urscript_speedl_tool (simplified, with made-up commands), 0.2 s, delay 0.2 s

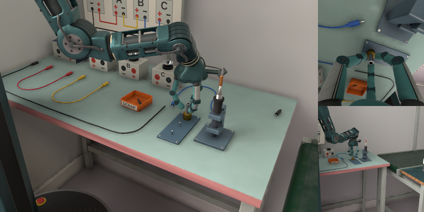R 101 464 799, 0 100 0, -64 0 -77, 23, tips 0 -20 153, 17 10 153, -17 10 152. Camera 1320, 1 51 86, 100 -2 0

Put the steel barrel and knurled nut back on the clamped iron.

speedl(in_tool([0.000, 0.000, 0.000, 0.00, 0.00, 0.00]), a=5)
rq_move(217)
set_thumb([0.000, 0.010, 0.000])
set_index([-0.007, -0.006, 0.000])
set_middle([0.005, -0.003, 0.003])
